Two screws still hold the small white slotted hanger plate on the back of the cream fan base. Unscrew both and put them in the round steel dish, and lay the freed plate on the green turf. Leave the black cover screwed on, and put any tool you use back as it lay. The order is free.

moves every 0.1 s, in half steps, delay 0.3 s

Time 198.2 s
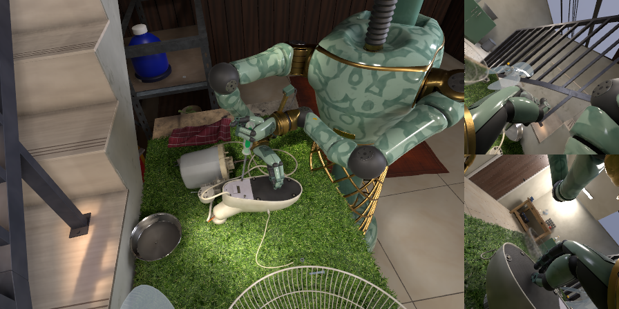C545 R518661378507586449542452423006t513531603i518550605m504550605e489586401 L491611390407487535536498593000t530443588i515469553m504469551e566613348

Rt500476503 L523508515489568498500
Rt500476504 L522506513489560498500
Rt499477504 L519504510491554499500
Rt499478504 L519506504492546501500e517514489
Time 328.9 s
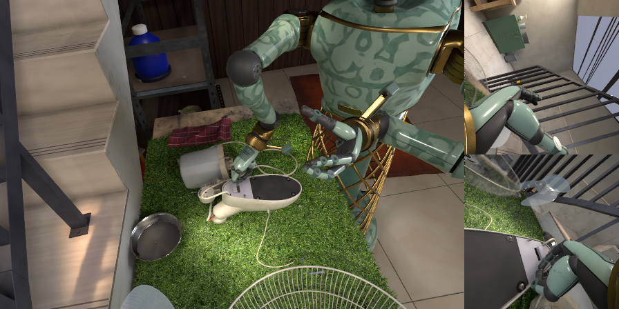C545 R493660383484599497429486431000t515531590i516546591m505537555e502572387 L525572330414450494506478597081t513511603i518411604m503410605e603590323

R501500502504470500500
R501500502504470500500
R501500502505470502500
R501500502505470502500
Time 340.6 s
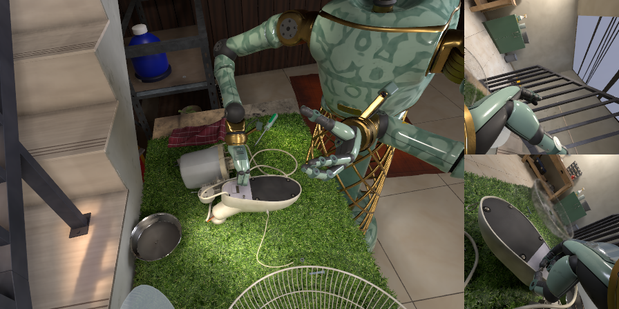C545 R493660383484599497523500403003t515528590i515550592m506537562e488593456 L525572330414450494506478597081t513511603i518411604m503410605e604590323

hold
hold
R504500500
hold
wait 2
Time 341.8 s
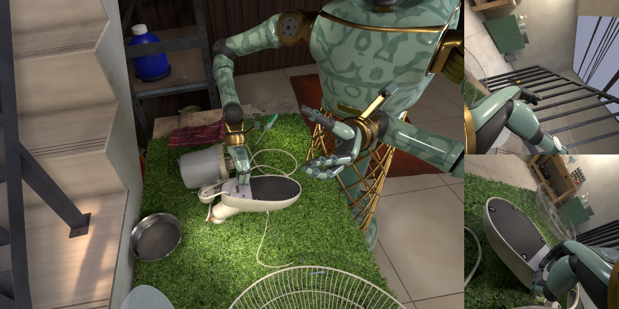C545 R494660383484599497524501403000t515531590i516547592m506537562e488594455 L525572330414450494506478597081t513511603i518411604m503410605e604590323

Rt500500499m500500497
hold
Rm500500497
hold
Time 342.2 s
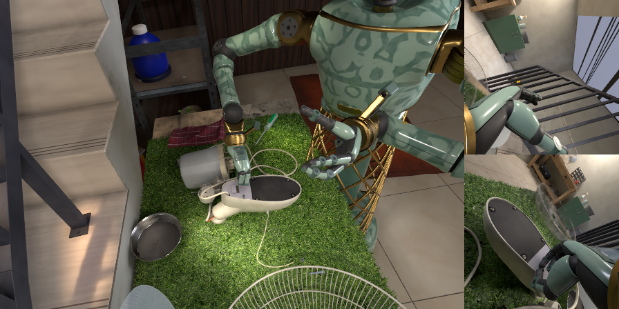C545 R494660383484599497524501403000t515532590i516547592m506537561e488594455 L525572330414450494506478597081t513511603i518411604m503410605e604590323

hold
Rm500500499
hold
Ri500498500
hold
Rt500501500
hold
R503500501503492501500
R503500503504476500500i500498499
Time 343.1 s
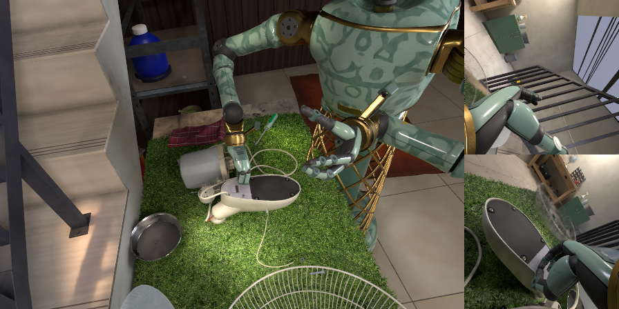C545 R494660383484599497524501403000t515532590i516544591m506537557e488594455 L525572330414450494506478597081t513511603i518411604m503410605e604590323

R503500501504466500500t500501500
R501500502505466502500
R503498501507464502500t500502499i500498499
R503498501507464502500t500501500
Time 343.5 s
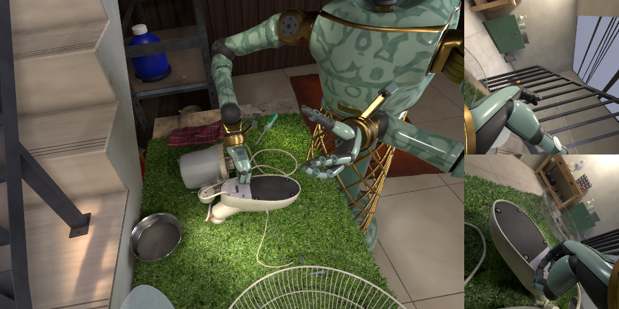C545 R494660383484599497539503408000t515533590i516544591m506537557e486592454 L525572330414450494506478597081t513511603i518411604m503410605e604590323

R503500501507458502500t500502499
R503500501509442501500t500501500
R503498501511430500500
R503498501511426502500
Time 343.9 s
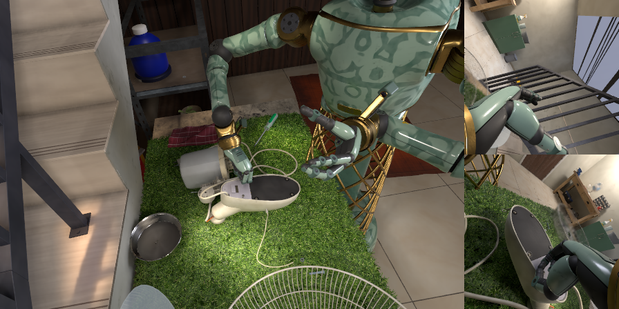C545 R494660383484599498563509423000t515533590i516543591m506537557e485592450 L525572330414450494506478597081t513511603i518411604m503410605e604590323

R502498499511426502500t500502499m500500499
R502498499511428502500i500499499
R502500499510442503500t500503499i500498499m500501498
R503500501496528500500
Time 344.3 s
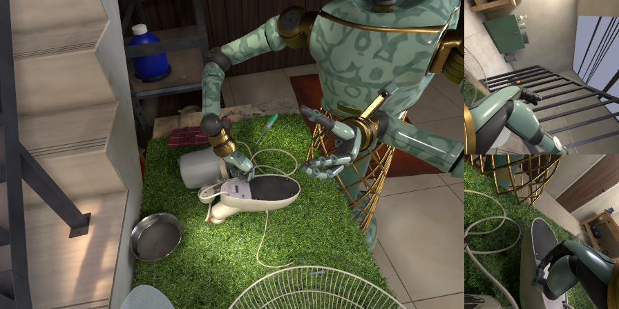C545 R493660383485599497594514469000t515534590i516542591m506537557e483594439 L525572330414450494506478597081t513511603i518411604m503410605e604590323

Rm500501498
hold
Ri501497499
hold
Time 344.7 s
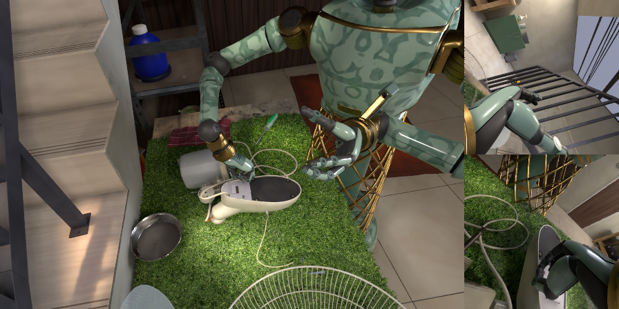C545 R494660383485599497595514470000t515534590i516542591m506538555e483594439 L525572330414450494506478597081t513511603i518411604m503410605e604590323

Ri500498499
Rt500499500i500502500m500499503
Rt500496500i499506500m500499507
Rt500495500i499507500m500499504
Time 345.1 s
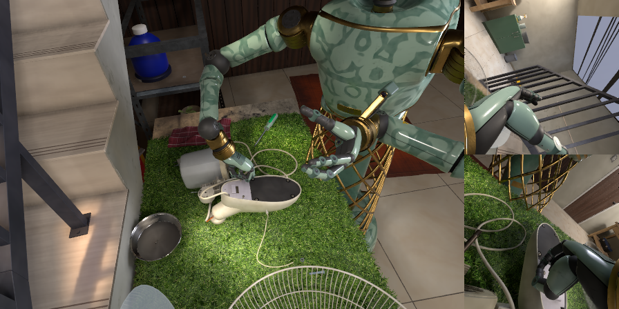C545 R494660383485599497594514470000t515534590i517542591m506538554e483594438 L525572330414450494506478597081t513511603i518411604m503410605e604590323

Rm500500505
hold
hold
hold
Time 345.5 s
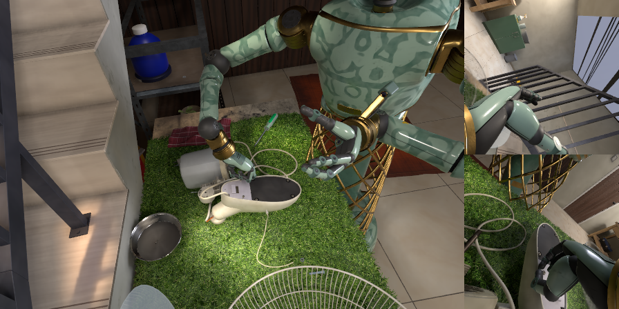C545 R494660383485599497594514470000t515530590i515549591m506537560e483594439 L525572330414450494506478597081t513511603i518411604m503410605e604590323

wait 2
R503498501498510501500
R502498499496526500500
R502500499493536498500
R503500501493540498500
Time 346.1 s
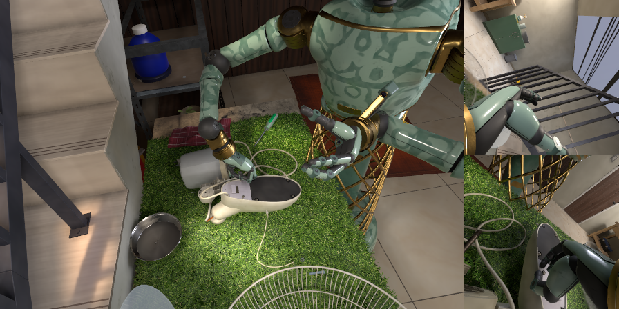C545 R494660383485599497594514469002t515529590i515550591m506537562e483594439 L525572330414450494506478597081t513511603i518411604m503410605e604590323

R503500501494540500500
R503500501494540500500
R502498499496530500500
R502498499497514499500
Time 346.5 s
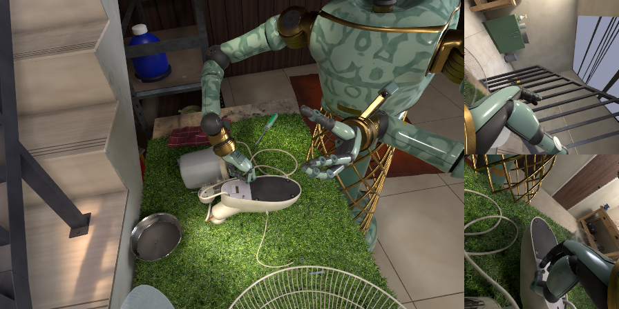C545 R493660383485599497582511444002t515529590i515550591m506537562e483592445 L525572330414450494506478597081t513511603i518411604m503410605e604590323

hold
hold
hold
hold
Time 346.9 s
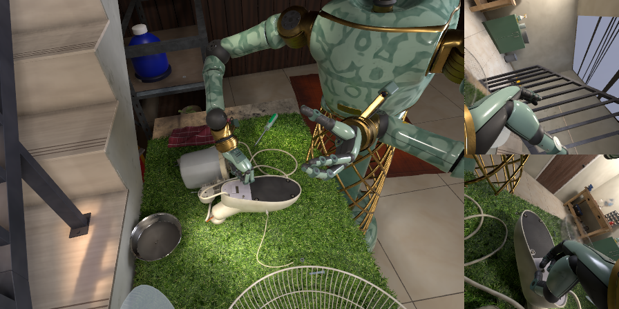C545 R493660383485599497571509430002t515529590i515550591m506537562e484591447 L525572330414450494506478597081t513511603i518411604m503410605e604590323

R502500499
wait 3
Rt500505500i501496500
hold
Rt500505500i501496500
Rt500504500i500501500
Ri499502500
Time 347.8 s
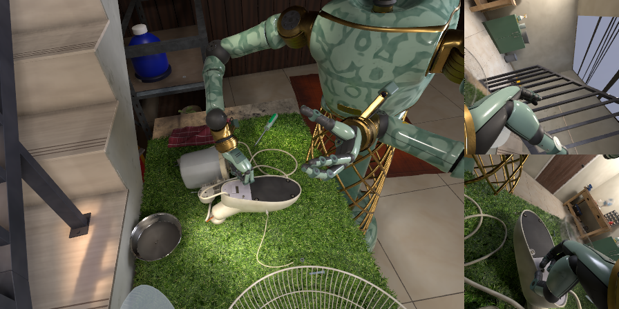C545 R493660383485599497571509430000t515531590i516549591m506537562e484591447 L525572330414450494506478597081t513511603i518411604m503410605e604590323

Rt500503500
Rt500500499i500497499
Rm500500498
Ri501496499m500500497
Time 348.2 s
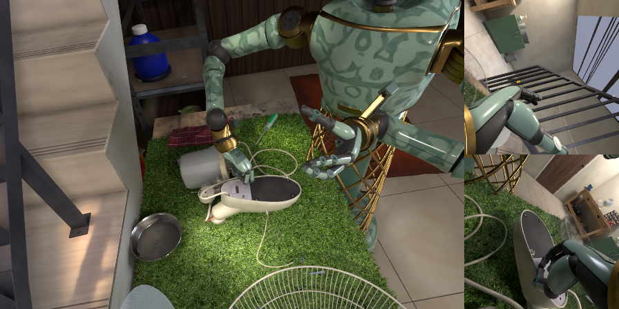C545 R493660383485599497571509430000t515535590i516549592m506537562e484591447 L525572330414450494506478597081t513511603i518411604m503410605e604590323

hold
Rm500500497
hold
hold
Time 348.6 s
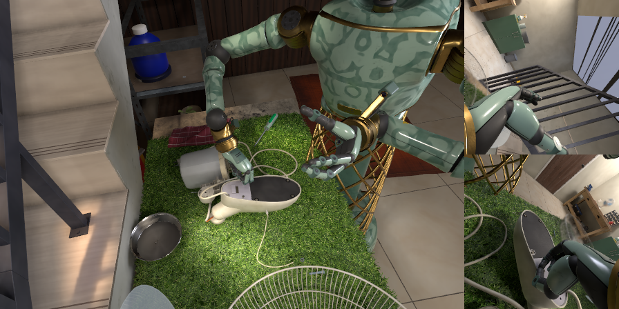C545 R493660383485599497571509430000t515534590i516546591m506537559e484591447 L525572330414450494506478597081t513511603i518411604m503410605e604590323

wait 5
R503498501500496500500
R503498501503488501500
R502500499503482501500
R502500499503480501500
R503498501504480500500i500499500
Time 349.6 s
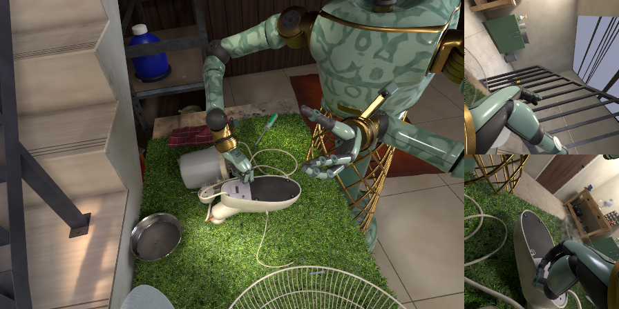C545 R493660383485599497573509432000t515534590i516546591m506537557e483591447 L525572330414450494506478597081t513511603i518411604m503410605e604590323

R503498501504480500500
R502500499503480501500
R502500499503480501500t500501500
R503500501503482501500
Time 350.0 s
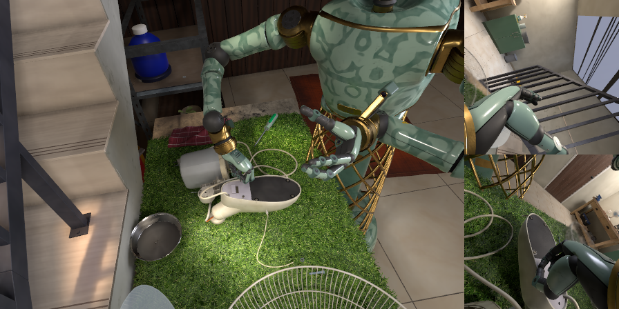C545 R493660383485599497582511444000t515534589i516545591m506537557e483591444 L525572330414450494506478597081t513511603i518411604m503410605e604590323

R503498501503482501500
R503498501504480500500i500499500
R502500499504480500500
R502500499503480501500
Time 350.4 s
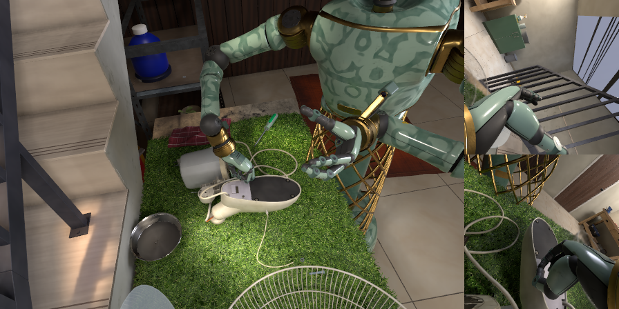C545 R493660383485599497589513457000t515535590i516545591m506537557e483592441 L525572330414450494506478597081t513511603i518411604m503410605e604590323

R503500501503480501500t500501500
R503500501504482500500
R502498499503482501500
R503498501503480501500i500499499
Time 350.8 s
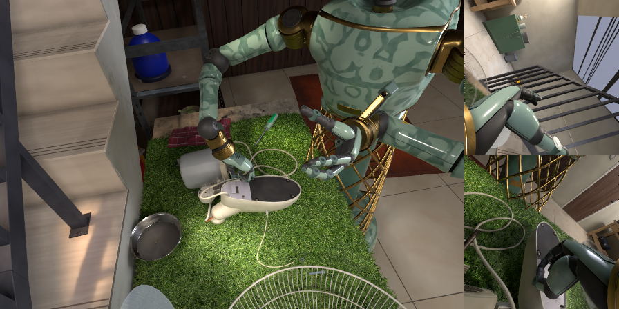C545 R493660383485599497595514472000t515535590i516544591m506537557e483593437 L525572330414450494506478597081t513511603i518411604m503410605e604590323

R503500501504480500500
R502500499504482500500
R503498501503482501500
R503498501503480501500
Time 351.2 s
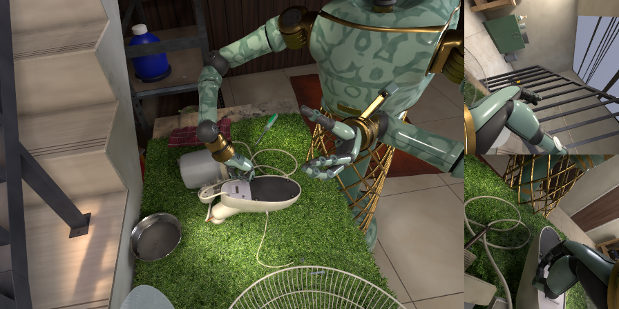C545 R493660383485599497598515487000t515535590i516545591m506537557e483593433 L525572330414450494506478597081t513511603i518411604m503410605e604590323

R502500499503484501500
R504500500t500502499
R503498501500500500500i500498499m500500499
hold
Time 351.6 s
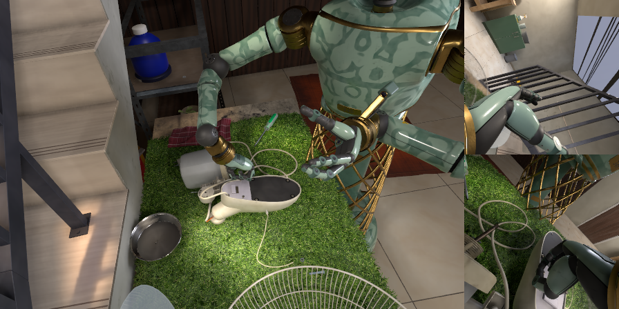C545 R493660383485599498599515502000t515535590i516545591m506537557e483593430 L525572330414450494506478597081t513511603i518411604m503410605e604590323

hold
hold
Rm500500499
hold
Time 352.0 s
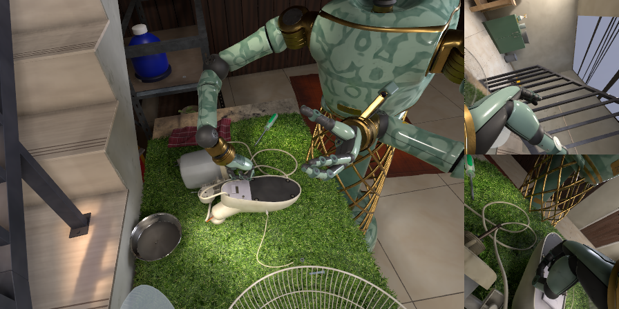C545 R493660383485599498599515503000t515535590i516544591m506537556e483593430 L525572330414450494506478597081t513511603i518411604m503410605e604590323

Rt500501499i500499499m499500500
Rt500497500i500502500m500499503
Rt499494501i499505501m500498504
Ri499506501m500500506
Rm500501503
Rt500498500m500501503
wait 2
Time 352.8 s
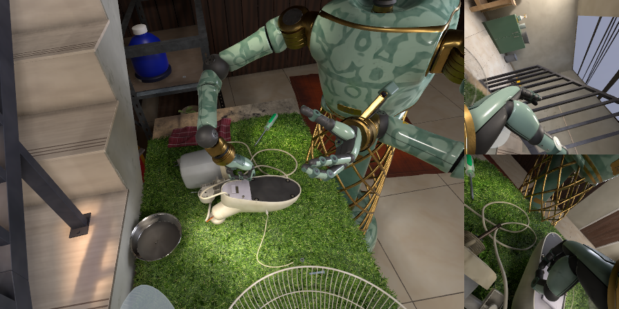C545 R493660383485599498599515503000t514530591i515549592m506536561e483593430 L525572330414450494506478597081t513511603i518411604m503410605e604590323

hold
R503498501500504500500
R503500501497518499500
R503500501494530500500
R503500501494534500500
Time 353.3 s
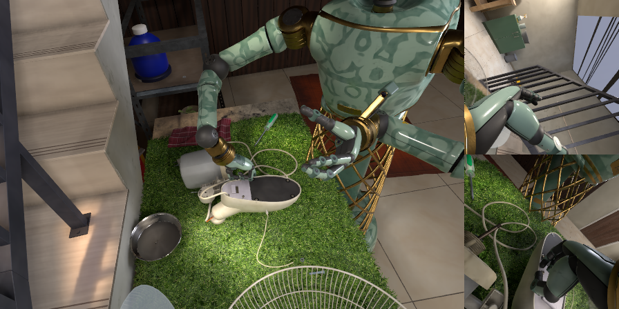C545 R493660383485599498599515502002t514529590i515551592m506536563e483593430 L525572330414450494506478597081t513511603i518411604m503410605e604590323

R503498501496536500500
R503498501496536500500
R503500501494530500500
R503500501496516500500
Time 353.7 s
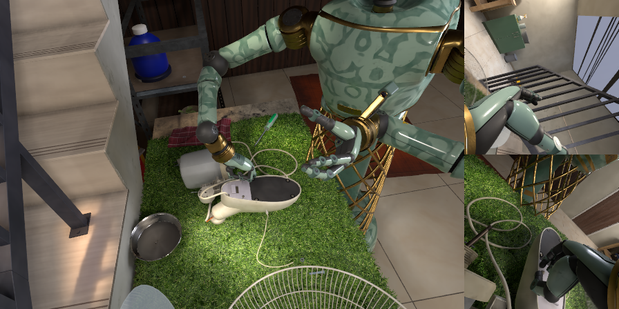C545 R493660383485599497597514480002t514529590i515551592m506536563e482592436 L525572330414450494506478597081t513511603i518411604m503410605e604590323

hold
R504500499
hold
hold
